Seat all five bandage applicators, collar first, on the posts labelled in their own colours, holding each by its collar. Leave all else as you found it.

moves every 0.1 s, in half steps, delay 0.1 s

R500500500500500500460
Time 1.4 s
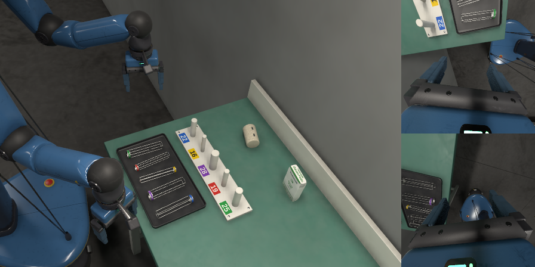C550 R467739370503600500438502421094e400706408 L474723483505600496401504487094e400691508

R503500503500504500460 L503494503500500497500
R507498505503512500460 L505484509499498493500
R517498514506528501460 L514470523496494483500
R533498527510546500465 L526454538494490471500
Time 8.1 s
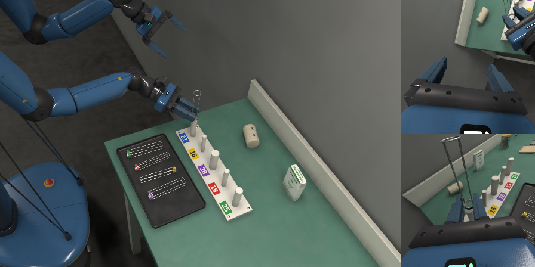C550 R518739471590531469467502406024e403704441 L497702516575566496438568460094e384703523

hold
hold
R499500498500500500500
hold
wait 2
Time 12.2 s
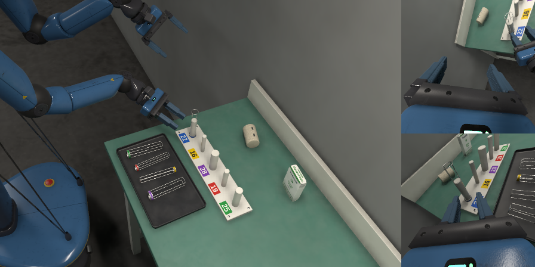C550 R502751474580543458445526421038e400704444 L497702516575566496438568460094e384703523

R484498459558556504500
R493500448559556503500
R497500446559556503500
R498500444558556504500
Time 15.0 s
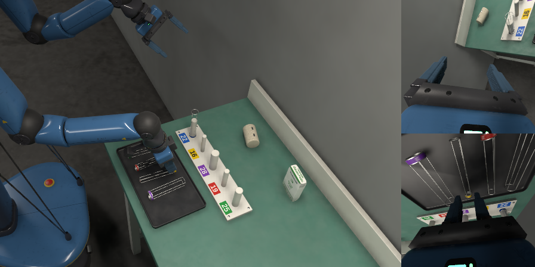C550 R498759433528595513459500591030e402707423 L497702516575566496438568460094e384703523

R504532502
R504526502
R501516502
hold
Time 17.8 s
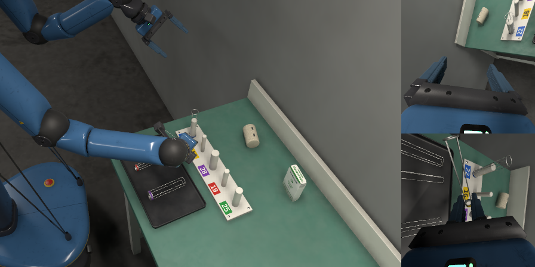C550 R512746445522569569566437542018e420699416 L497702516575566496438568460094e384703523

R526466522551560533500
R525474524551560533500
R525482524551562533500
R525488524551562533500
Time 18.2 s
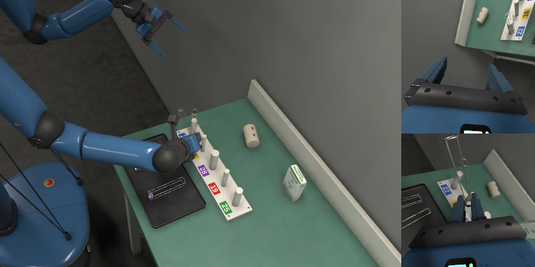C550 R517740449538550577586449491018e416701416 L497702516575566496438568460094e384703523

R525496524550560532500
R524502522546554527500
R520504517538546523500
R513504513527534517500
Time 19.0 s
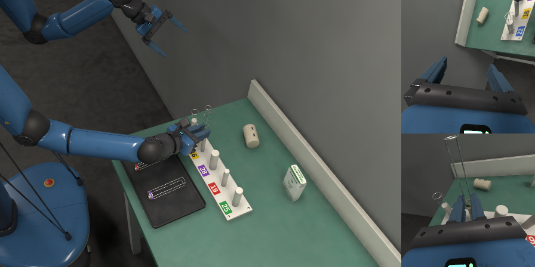C550 R525739456571531563567500426018e405706421 L497702516575566496438568460094e384703523

hold
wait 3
R500504500
R501510502
R501512502
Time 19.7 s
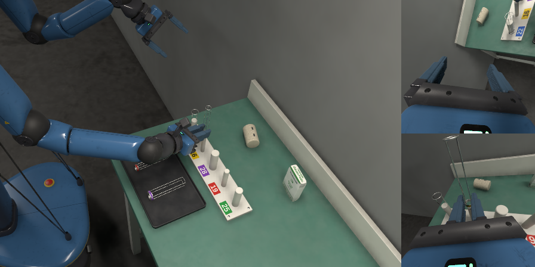C550 R525739456571531564567500426018e405706421 L497702516575566496438568460094e384703523

R498512501
R497512500
R499514498
R500518500
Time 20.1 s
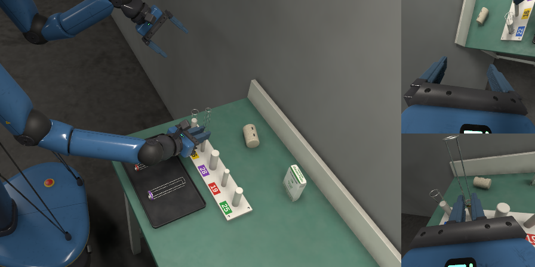C550 R525742457571531564567500426018e406706421 L497702516575566496438568460094e384703523

R500526500
R500534500
R500540500
R500544500
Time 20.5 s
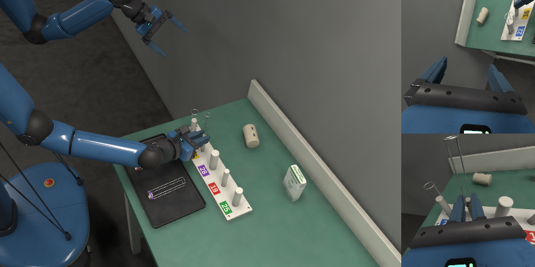C550 R525748457571531564567500426018e408705421 L497702516575566496438568460094e384703523

R499546498
R499542498
R500536500
R498528501
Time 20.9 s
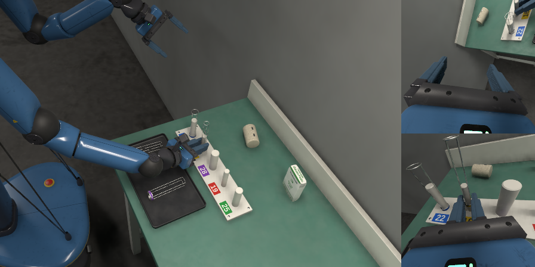C550 R525758456571531564567500426018e413703421 L497702516575566496438568460094e384703523

R498516501
R500508500
hold
hold
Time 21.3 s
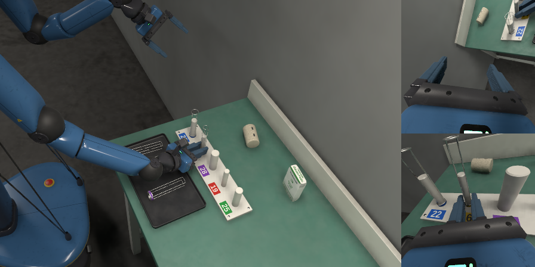C550 R525762457571531564567500426018e416702421 L497702516575566496438568460094e384703523

hold
R498498501500500500514
hold
hold
R499500498
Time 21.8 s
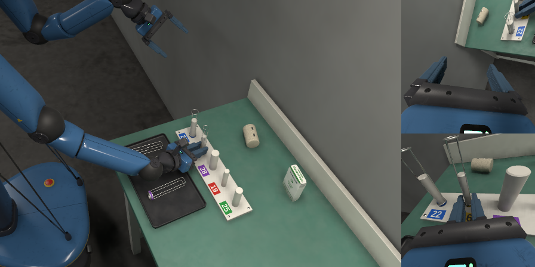C550 R525762457571531564567500426018e416702421 L497702516575566496438568460094e384703523

hold
hold
hold
hold
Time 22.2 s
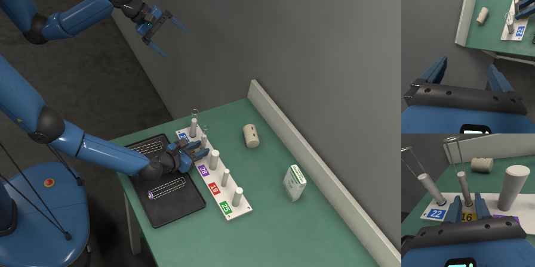C550 R525762456571531564567500426032e416702421 L497702516575566496438568460094e384703523

hold
hold
R491490492498500501500
R481478480497500505500
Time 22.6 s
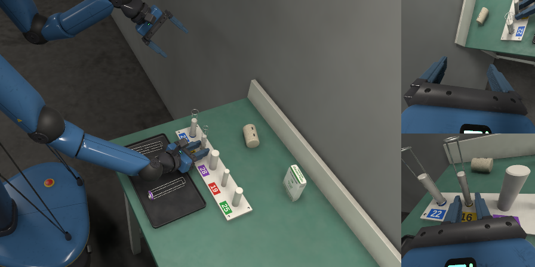C550 R525762456571531564567500426032e416702421 L497702516575566496438568460094e384703523

R466468466492502512500
R457460455487502519500
R452462449480504527500
R450472443474506537500
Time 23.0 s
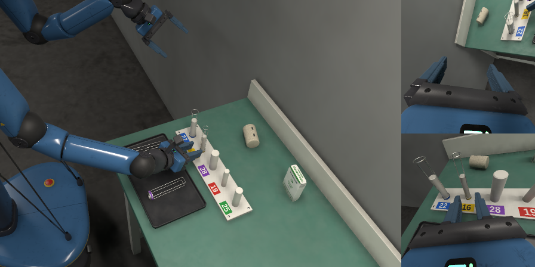C550 R517755448567544560566501425032e403707420 L497702516575566496438568460094e384703523

R450482437467506545510
R447492430461508553500
R442498421456510563500
R438500416453510565500
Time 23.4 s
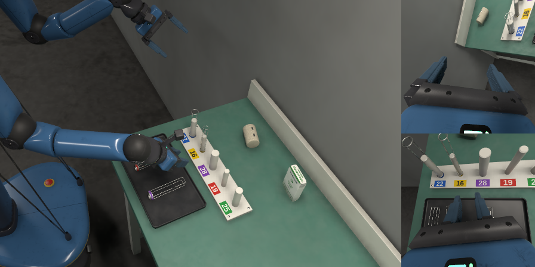C550 R504751431543583536559504420039e399708419 L497702516575566496438568460094e384703523

R437500417453510565500
R440502425457510561500
R448504437462508555500
R462514454471504540500
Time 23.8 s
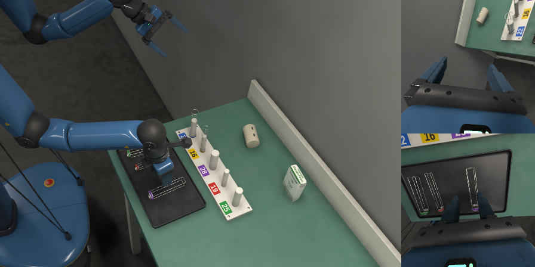C550 R491752414503600503551501414042e410704419 L497702516575566496438568460094e384703523

R477526472482502525500
R487526487492500515500
R495518497
R498510501
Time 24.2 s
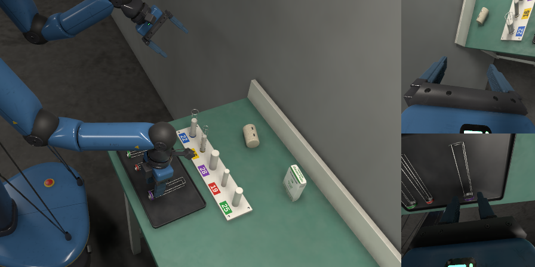C550 R488757410491599495550500414042e413703419 L497702516575566496438568460094e384703523

hold
hold
R500500500
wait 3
R499514498493500511500
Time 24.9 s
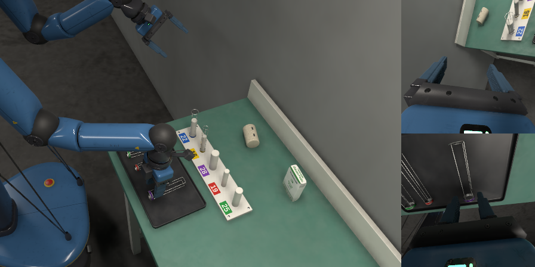C550 R488757410491599495550500414042e413703419 L497702516575566496438568460094e384703523

R499528498485500523500
R499532498485500526500
R497532497488500523500
R496526498492500515500
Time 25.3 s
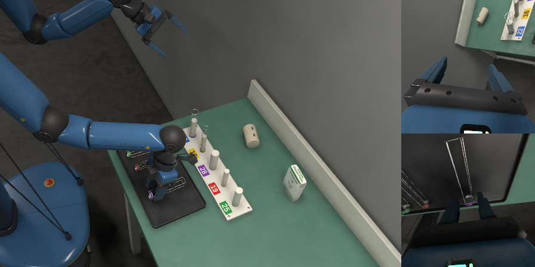C550 R487763410476596486550500414042e423698420 L497702516575566496438568460094e384703523

R494514499495500507500
R496504498
R499500498
hold
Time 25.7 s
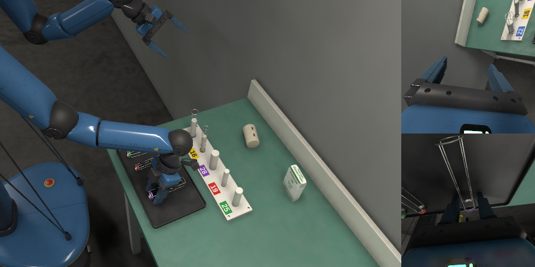C550 R487766409470594483550500414042e425697421 L497702516575566496438568460094e384703523

R500500500500500500484
hold
hold
hold
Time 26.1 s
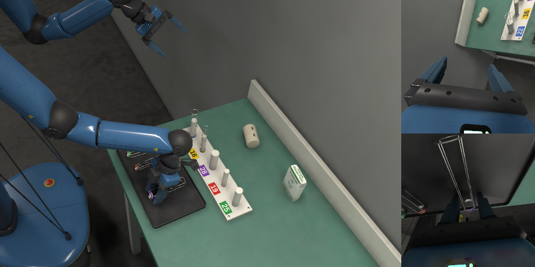C550 R487766409471594483550500414039e425697421 L497702516575566496438568460094e384703523

hold
hold
R500500500500500500495
hold
hold
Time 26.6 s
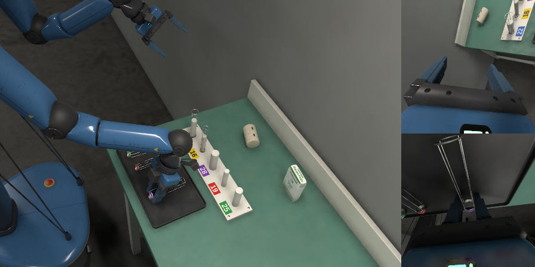C550 R487767409471594483550500414030e425697421 L497702516575566496438568460094e384703523

R505490503503500495500
R513480510508498485500
R531464521517498470500
R551448533528500456500
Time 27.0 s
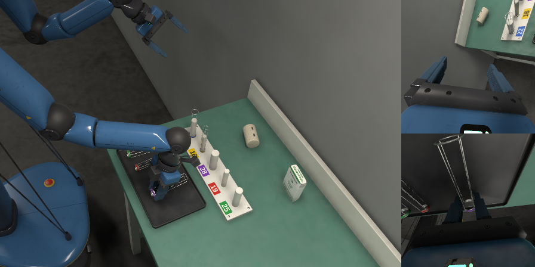C550 R490762412483598489551500414030e421699420 L498702516575566496438568460094e384703523

R571434545535500442500
R583426553540498433500
R590426558545498429500
R594432560546498428500
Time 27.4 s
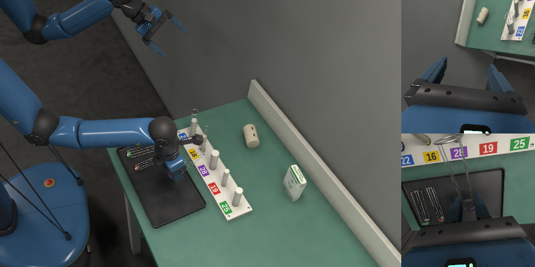C550 R508747423529594519552501415030e412704419 L497702516575566496438568460094e384703523

R594448560545500426500
R591464560544500427500
R582482552540500436500
R570496543534500443500
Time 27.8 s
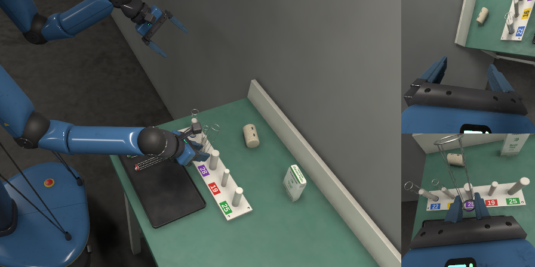C550 R525738435566562542553501415030e407705419 L497702516575566496438568460094e384703523

R550504529524500460500
R531506516515502474500
R515504508508502488500
R503502503502500496500
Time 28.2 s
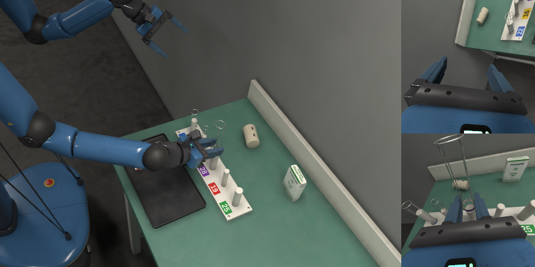C550 R535739440580534550553500415030e410704419 L498702516575566496438568460094e384703523

hold
hold
R500500500
hold
hold
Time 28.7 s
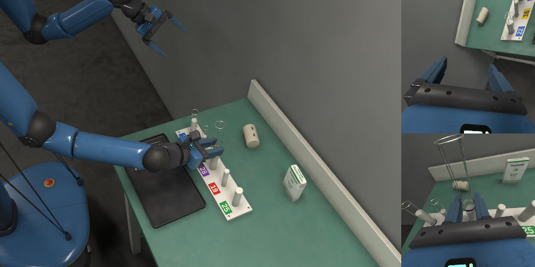C550 R535739440579534550553500415030e410704419 L497702516575566496438568460094e384703523

hold
R500506500
R501512502
R501514502
R500512500
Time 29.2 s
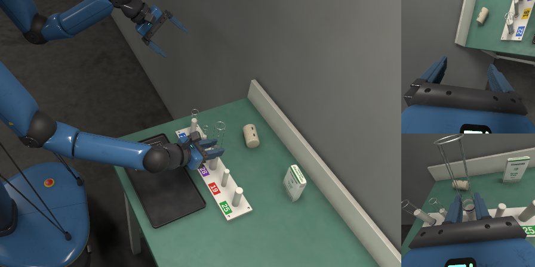C550 R535741440579534550553500415030e411704419 L497702516575566496438568460094e384703523

R500512500
R500514500
R498518501
R497528500
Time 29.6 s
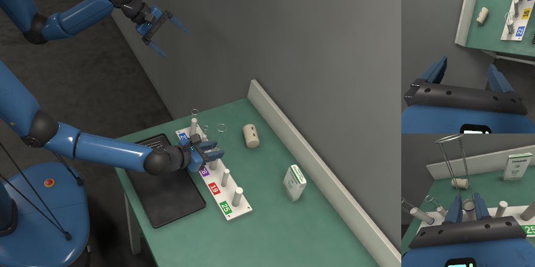C550 R535744441579534550553500415030e412703418 L497702516575566496438568460094e384703523

R502534499
R502542499
R500544500
R500544500
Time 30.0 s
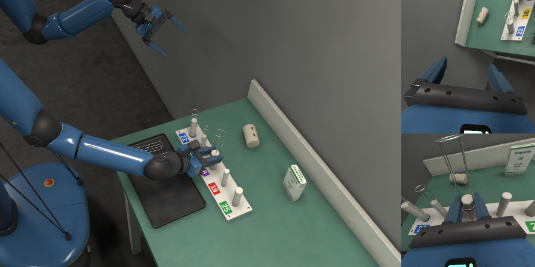C550 R535751441579534550553500416030e414702418 L497702516575566496438568460094e384703523

R500542500
R498538501
R500526500
R500516500
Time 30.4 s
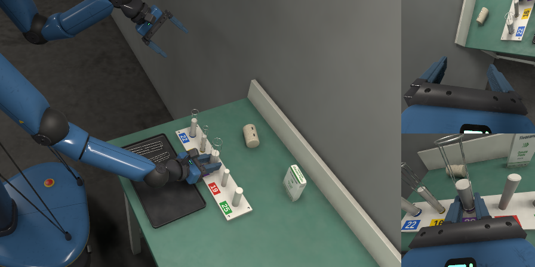C550 R535760441580534550553500415030e420700418 L497702516575566496438568460094e384703523

R499508498
hold
hold
R498500501500500500514
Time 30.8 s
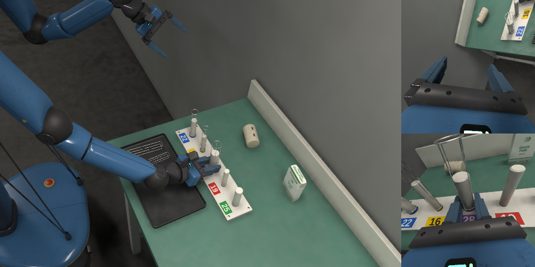C550 R535763440579534550553500415030e422698417 L497702516575566496438568460094e384703523

hold
hold
R500500500
hold
hold
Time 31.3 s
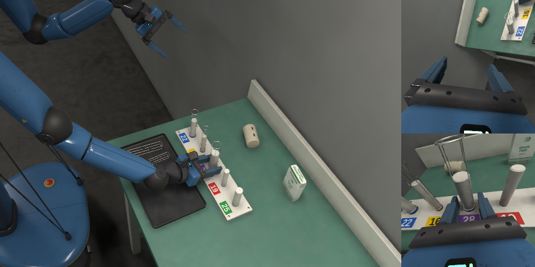C550 R535763440580534550553500415044e422698417 L497702516575566496438568460094e384703523

R492492496
R482484491498500504500
R473478486493500511500
R466472481488500517500
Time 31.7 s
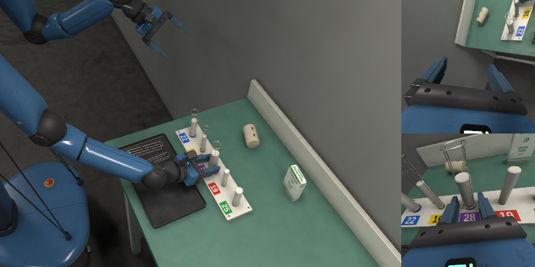C550 R532760439578539549554500416044e414702418 L498702516575566496438568460094e384703523

R460478484485500526500
R457488492481500534500
R452496498477502538489
R433500501472502544500
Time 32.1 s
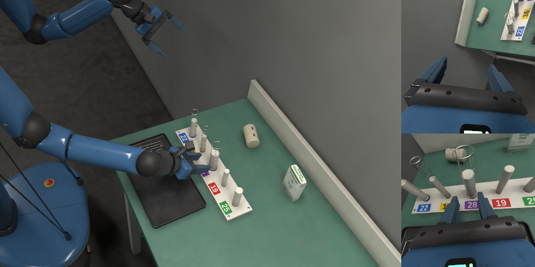C550 R522756436566562542553500415044e405706419 L497702516575566496438568460094e384703523

R409502500468500552500
R395502499468500555500
R391500500468500555500
R389500501468500555500
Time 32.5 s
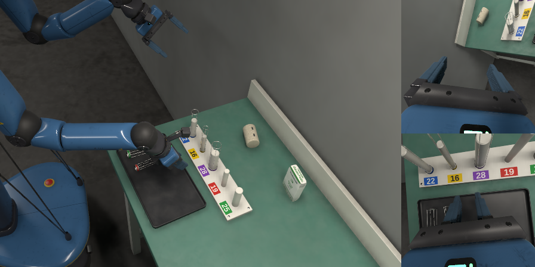C550 R504757436541588525552500415033e400707421 L497702516575566496438568460094e384703523

R392502501468500555500
R402504501470500551500
R416504502475498545500
R440504503483498532500
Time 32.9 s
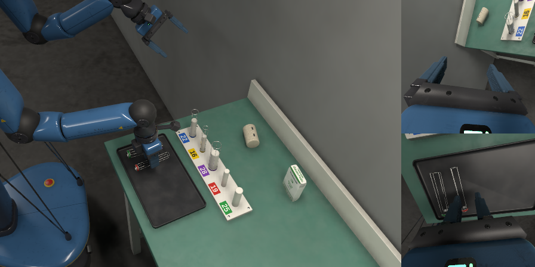C550 R479757436502600500551499414033e399707425 L497702516575566496438568460094e384703523

R464504504490498519500
R481504503495498509500
hold
R498500501501500502500
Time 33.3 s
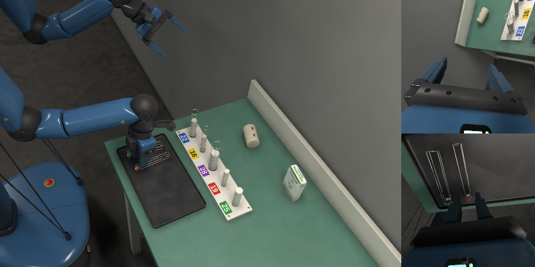C550 R474758436493600495552499414033e400707426 L497702516575566496438568460094e384703523

hold
hold
hold
hold
R500514500492500512500
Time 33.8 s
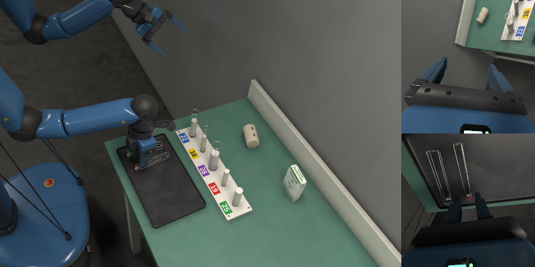C550 R474757436493600496552500414033e400707426 L497702516575566496438568460094e384703523

R497526500486500524500
R497532500486500524500
R497532497487500521500
R497524497492500515500
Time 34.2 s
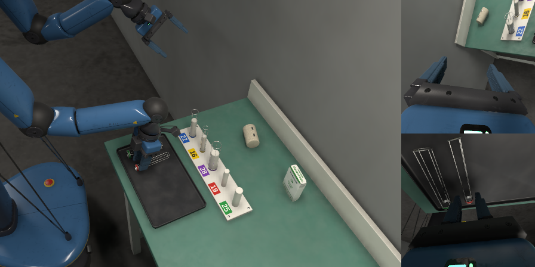C550 R474763436477597487552500414033e407705428 L497702516575566496438568460094e384703523

R496514498495500507500
hold
hold
R500500500500500500485
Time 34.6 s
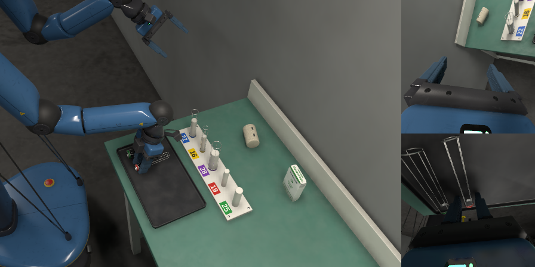C550 R473766435473595483552500414033e411703429 L497702516575566496438568460094e384703523

hold
hold
hold
hold
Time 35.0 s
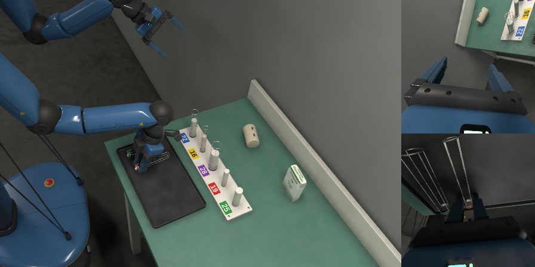C550 R473766435472595483552500414021e412703429 L497702516575566496438568460094e384703523

hold
hold
R500498500500500500495
hold
R500500500
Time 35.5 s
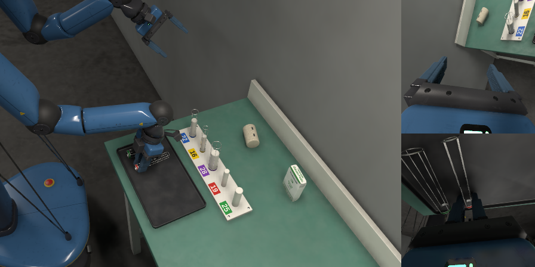C550 R473766435472595483552500414021e412703429 L497702516575566496438568460094e384703523

hold
R500498500
R503488500502500499500
R509474498503500495500
R526452494507502484500
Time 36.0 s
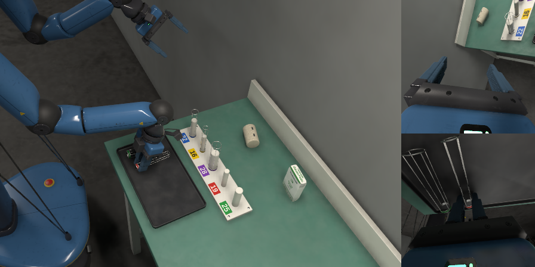C550 R474764435473595484552500414021e412703429 L497702516575566496438568460094e384703523

R549430490514504470500
R577416486520506455500
R598412481525508443500
R610424479529510434500
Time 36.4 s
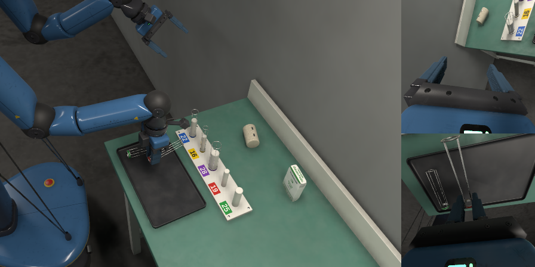C550 R487749433500600497548497412021e409704426 L497702516575566496438568460094e384703523

R613446479531510430500
R616470479531508430500
R617486481531508430500
R616496479531510430500
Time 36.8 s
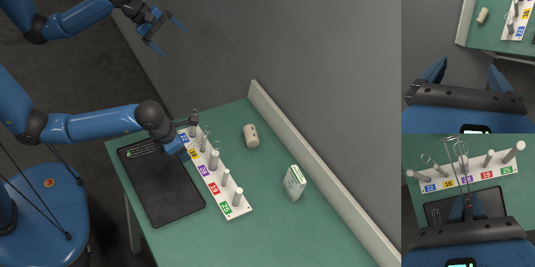C550 R512738429548586517540496408021e406705421 L497702516575566496438568460094e384703523

R611500480531510430500
R595502483527508439500
R580504483522508448500
R560506484516508460500
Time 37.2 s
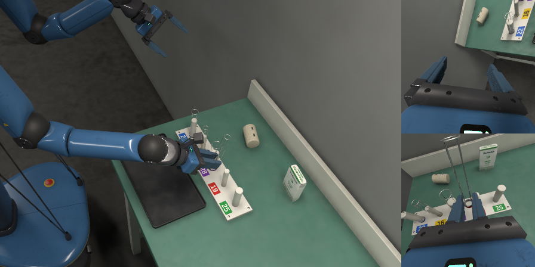C550 R535738425582549528533499406021e407705418 L497702516575566496438568460094e384703523

R539506488511506475500
R519506495505504488500
R504504499
hold
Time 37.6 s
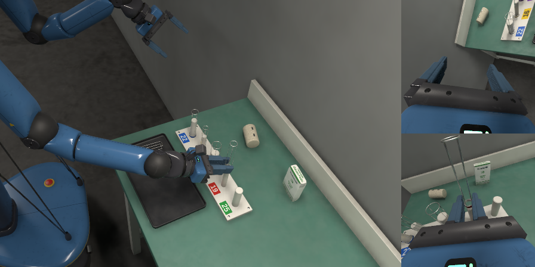C550 R543739423590533528529500404021e412703417 L498702516575566496438568460094e384703523

hold
hold
hold
hold
R500506500
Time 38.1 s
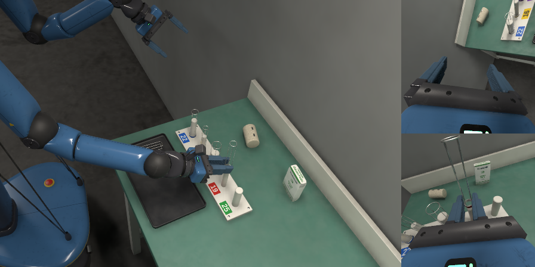C550 R543739423590533528529500404021e412703417 L497702516575566496438568460094e384703523

R500512500
R500512500
R500510500
R498512501
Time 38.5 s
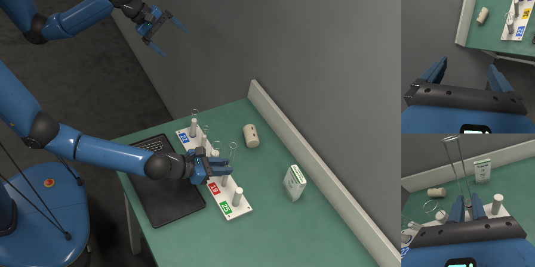C550 R543742423590533528529500404021e413703417 L497702516575566496438568460094e384703523

R498514501
R500518500
R500524500
R500534500
